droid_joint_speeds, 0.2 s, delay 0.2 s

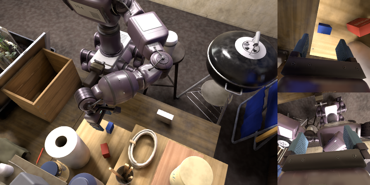R joints 159 41 -66 91 -39 106 -80, 382 74 633, 0 0 -100, 0 -100 0, 94. L joints 81 70 -49 91 73 -106 132, 714 375 203, -2 27 -96, 100 10 0, 72. Torso joints 149. Camera 948 637 995, -47 -19 -86, -42 91 2

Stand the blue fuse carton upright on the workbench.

[0.00, 0.01, 0.00, 0.01, 0.00, 0.00, 0.01, 0.00, -0.23, 0.02, -0.03, -0.02, -0.13, 0.26, -0.12, 0.24, 0.000]
